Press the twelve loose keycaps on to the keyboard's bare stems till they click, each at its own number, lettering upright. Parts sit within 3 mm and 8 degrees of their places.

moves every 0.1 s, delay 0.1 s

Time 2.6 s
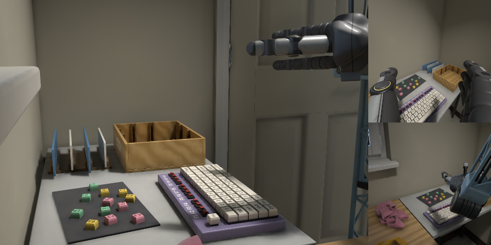C511 R542502429410507543544502590152t500408676i530590678m500590678r470590678e646392424

hold
B505500500
B518500500
B534500500
B544500500
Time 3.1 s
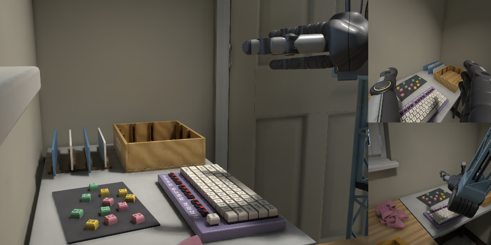C511 R540501427410507543543502590152t500408676i530590678m500590678r470590678e643392423

B547500500
B542500500
B529500501
B513500500
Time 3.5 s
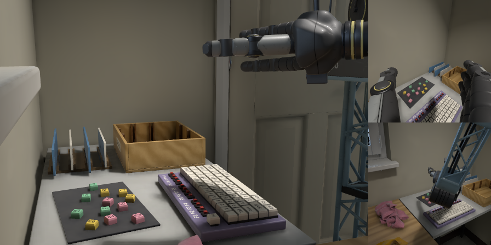C511 R522502415410507543544502590152t500408676i530590678m500590678r470590678e627392412

hold
hold
hold
hold
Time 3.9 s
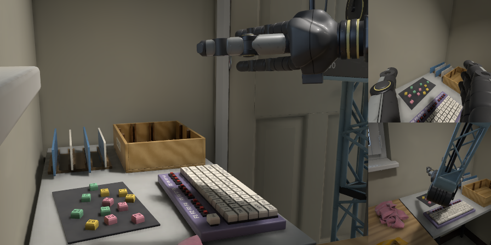C511 R521501415410507543544502590152t500408676i530590678m500590678r470590678e625392410

hold
hold
Ri500506497r500506497
Ri500517492r500517492
Ri500522488r500522488
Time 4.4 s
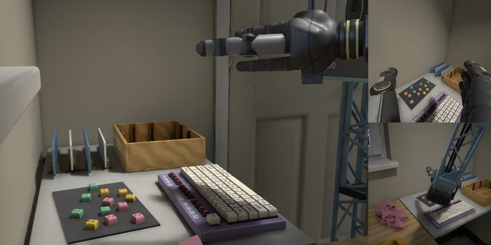C511 R521501415410507543544502590152t500408676i530593677m500590678r470593677e625392410

Ri500523487r500523487
Ri500518488r500518488
Ri500514489r500514489
hold
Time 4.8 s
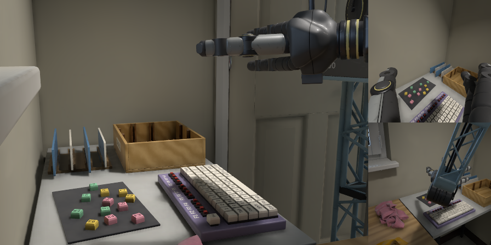C511 R521501415410507543544502590152t500407676i530619662m500590678r470619662e625392410

hold
R499500500499499499500t500502500m500499500
R497500501498497498500t500505500m500495500
R495500502497495496500t500508500m500492500
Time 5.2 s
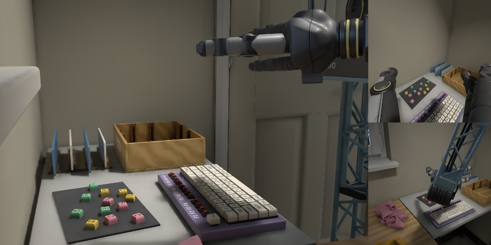C511 R521502414410508542542502591152t500408676i530621661m500590678r470621661e625392411

R493501502495493494500t500510500m500490500
R490502502493490492500t500511500m500490500
R487504502492488490500t500509500m500489500
R483506502491486487500t500507499m500489499
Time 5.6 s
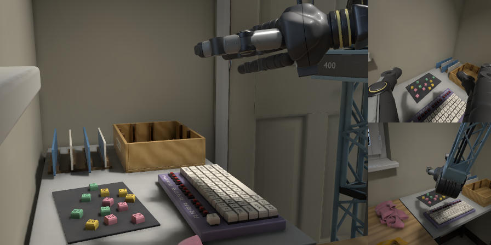C511 R517503415407520530531506595134t500420676i530621661m500577679r470621661e623385417

R481508502491484484500t500506499m500490499
R480510503491484483500t500506499m500490499
R480511504492485483500t500507500m500490500
R482512503494486484500t500508500m500489500
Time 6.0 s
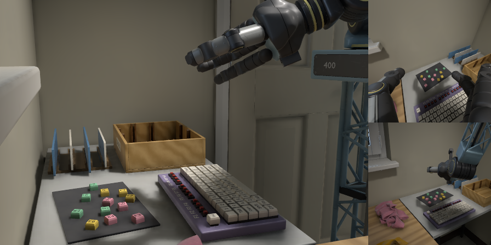C511 R509507415410543505512514598114t500427676i530621661m500564678r470621661e614374432

R484511502495488486500t500509500m500488500e478487528
R485511502496490487500t500509500m500488500e479491523
R485511502497490487500t500509500m500488497e477493522
R486510503498492489500t500509500m500488492e476494521
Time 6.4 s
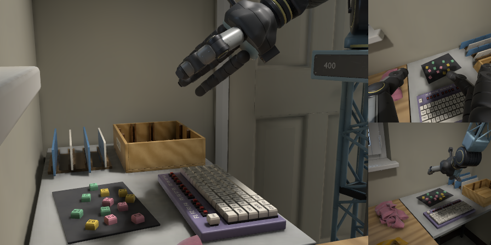C511 R502513415421560488499520598091t500436676i530621661m500551678r470621661e604368443

R488509502499493490500t500509500m500488487e476496520
R488509500499493490500t500509500m500489485e475497520
R487509501499493490500t500509500m500490490
R488510502500494491500t500510496m500490495
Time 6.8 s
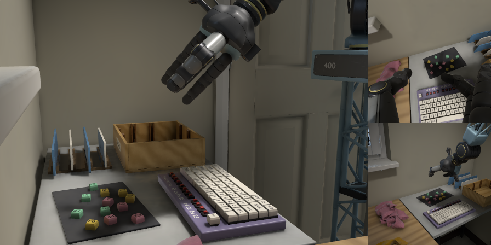C511 R497518415433571479492522597066t500445676i530621661m500535663r470621661e594367451

R489509501501494491500t500511491m500490499
R489509500501494491500t500512486m500490499
R488509501500495491500t500511485m500494500
R488511501501495491500t500510489m500495500
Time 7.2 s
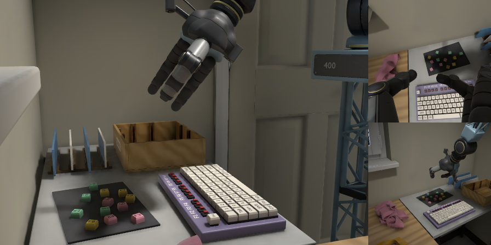C511 R493522416444579475487522597041t500460666i530621661m500524660r470621661e584367459

R487513501502494490500t500508494m500496500
R486515500503494489500t500507498
R483515501504494489500t500506501
R481520500506493487500t500505501
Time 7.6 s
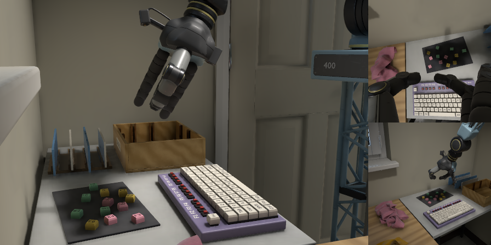C511 R487528416459587474482520596027t500469657i530621661m500519660r470621661e571370466

R477525500509493485500t500506501
R476528500511494484500t500505500
R478528498512495485500t500505500
R482526499512496488500t500501499m500498499
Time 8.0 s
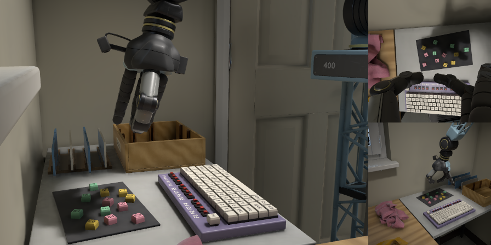C511 R478539416481597485477511597021t500475658i530621661m500519660r470621661e554381467

R484525499512498491500t500502498i500502498m500496498r500502498
R488522498510499493500t500502500i500504496m500501500r500504496
R490519498509499495500t500501500i500504496m500499500r500504496
R493515500507499497500t500502501m500502501
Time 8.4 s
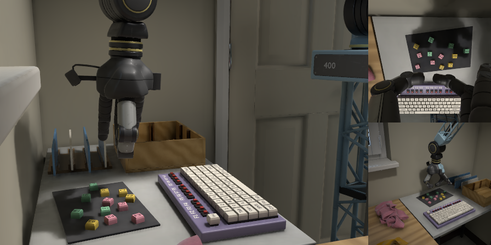C511 R472549415494600499474499597016t500477657i530620661m500517659r470620661e544395456

R496512499504500498500
R498508500502500499500t500501500
R499505501501500500500
hold
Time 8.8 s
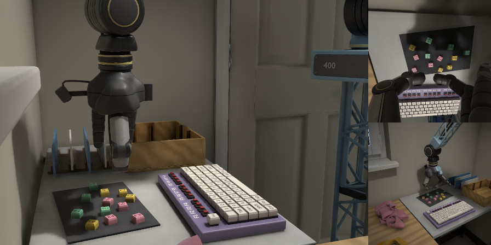C511 R470554415498600506473493596016t500478658i530620661m500518660r470620661e541402450

hold
hold
R501504502
R501509503
R501516505
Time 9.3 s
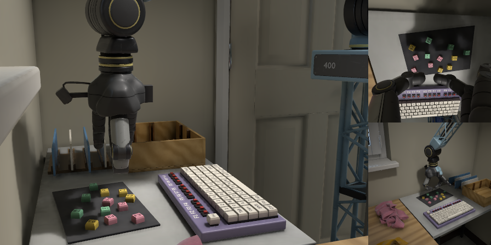C511 R470555416498600507474493596017t500479658i530620661m500519660r470620661e541403450

R501521506
R502525505500501500500
R502526504
R501524502
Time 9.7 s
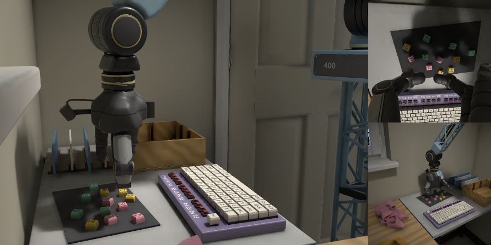C511 R471564418498600507474493596017t500479658i530620661m500519660r470620661e538407449

R500520501e491513499
R500515500
R500511500
R500507500
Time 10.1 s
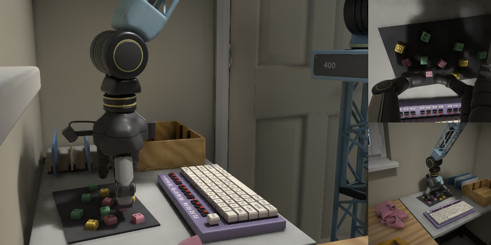C511 R471573419498600507474493596017t500479658i530620661m500519660r470620661e535413448

R500504500
hold
hold
hold
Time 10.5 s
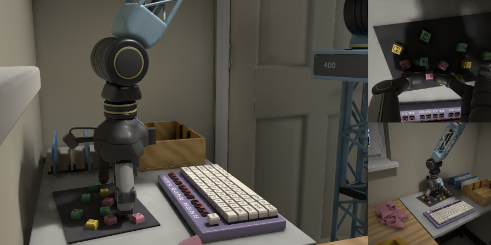C511 R471575419498600507474493596017t500479658i530620661m500519660r470620661e534415447

Rt500504500m500497500
Rt500505500m500495500
hold
Rt500504500m500495500
Rt500500499m500499499
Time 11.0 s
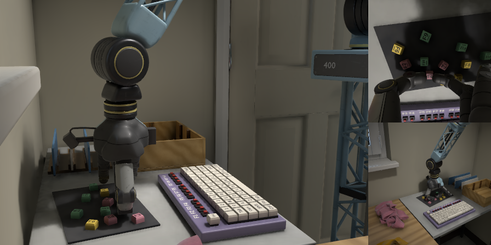C511 R471575418498600507474493596010t500482658i530620661m500516660r470620661e534415447

Rt500502498i500503497m500495497r500503497
Rt500504497i500499501m500492495r500499501
Ri500495504r500495504
R500498500t500505497i500493505m500491496r500493505
R500494500i500493505r500493505
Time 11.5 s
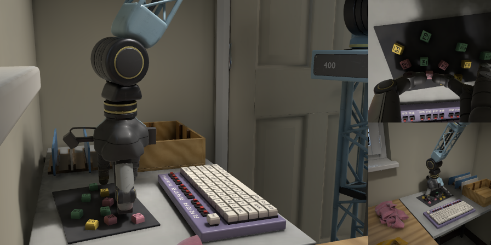C511 R471575418498600507474493596010t500482658i530616664m500515660r470616664e534415447

R500487500500499500500t500506497i500493505r500493505
R501479500500497500500i500492505r500492505
R503476499500492500500
R506477498500487500500
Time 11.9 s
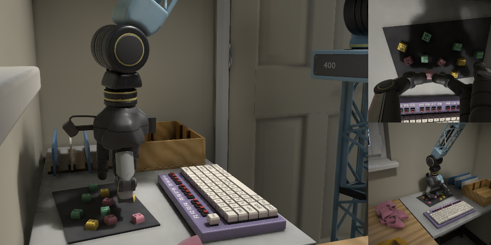C511 R471569418498600507471493595010t500482658i530607671m500515660r470607671e536411448

R508482497500481500500i500496502r500496502
R510489496501475500500i500496502r500496502
R512496496501469499500
R514499495500463499500i500496502r500496502e497493517
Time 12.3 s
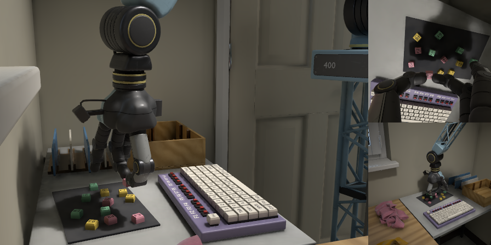C511 R475562417495600506442492581010t500482658i530602673m500515660r470602673e539404452

R516499494500459500500e496493519
R520500493500457500500i500496501r500496502
R521500491500456499500
R521500492500456499500i500497501
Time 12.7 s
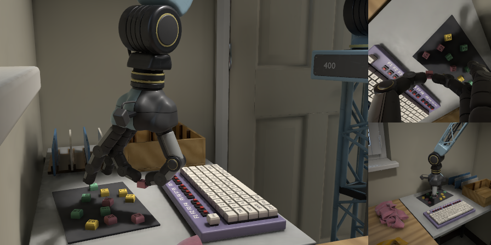C511 R482562414493600503408493538010t500482658i530598675m500515660r470599675e538401459

R521500492500455500500
R522500492500455500500
R521500492500456499500e490500522
R521500492500456499500e488503523
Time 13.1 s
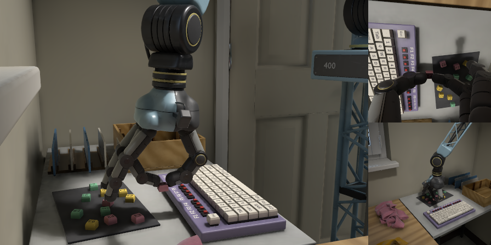C511 R492562410493600498407493463009t500482658i530596676m500515660r470597676e537399465

R521501493500456499500e488504522
R521500492500455500500e488506521
R519500492500456500500
R517500493500457499500
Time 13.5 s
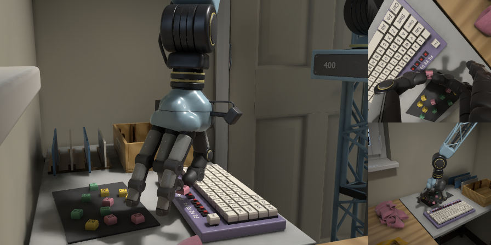C511 R502562407496600494452493413009t500482658i530596676m500515660r470597676e532400474

R516501494500460499500
R513501495500465499500
R511500495500471499500
R509502496500477500500
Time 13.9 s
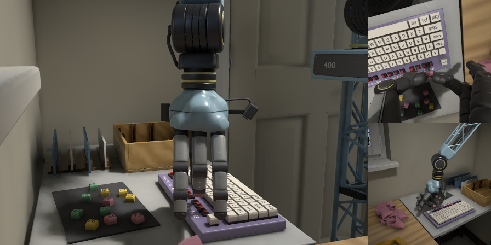C511 R508562404501600493507493400009t500482658i530595676m500515660r470597676e527404481

R506502498500484500500e494508507
R504502499500490500500
R502502499499495500500
hold
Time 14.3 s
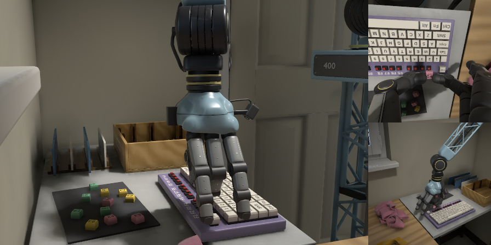C511 R510563403502600494529493404009t500482658i530595676m500515660r470597676e524408484

R500500500500500500500
hold
hold
R501503500500499500500
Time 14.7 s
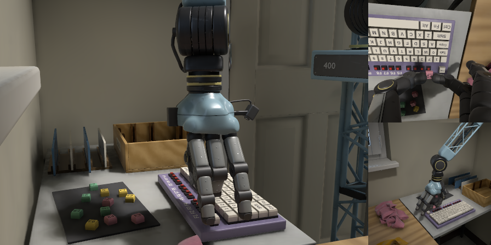C511 R511563403502600493530493405009t500482658i530595676m500515660r470597676e524408484

R501507500500498500500
R500511500
R500511500
R501509500
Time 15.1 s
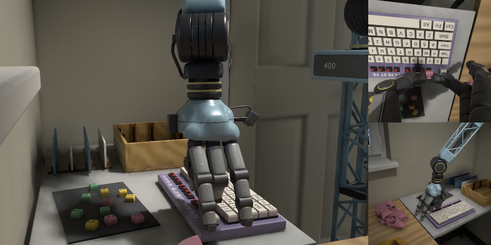C511 R511566403502600493531493405009t500482658i530595676m500515660r470597676e523410483

R501506500
R500504500
R500503500
R500502501
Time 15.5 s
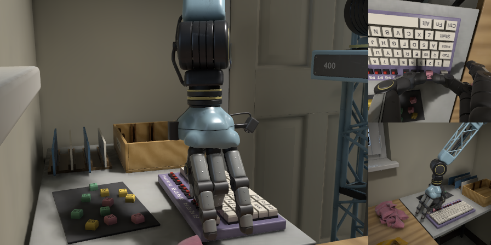C511 R511569403502600493531493405009t500482658i530595676m500515660r470597676e522411481

hold
R500500500
hold
Rt500505498i500499500m500493497r500499500
Rt500502499m500498499
Rt500499500i500501500m500501500r500501500
Ri500501500r500501500
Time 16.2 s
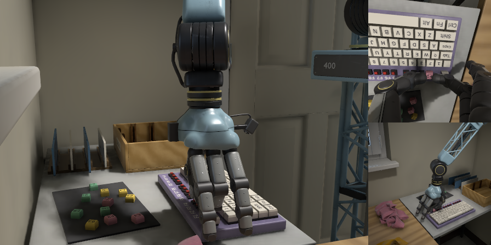C511 R511569403502600493531493405009t500482658i530595676m500515660r470596676e522412481

Rt500498500m500501500
Rt500497500i500508496m500503500r500507496
Rt500496500i500517491m500505500r500515491
Ri500520488r500516490
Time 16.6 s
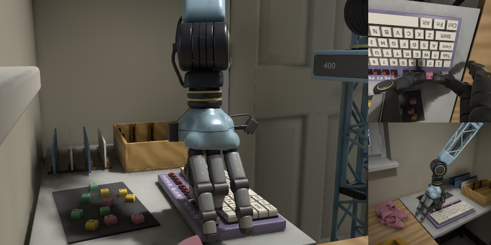C511 R511569403502600493531493405011t500481658i530596676m500516660r470597676e522412481

Ri500516489r500516489
Ri500512491r500514489
R500499500i500509492r500511491
R500497500500499500500i500507494
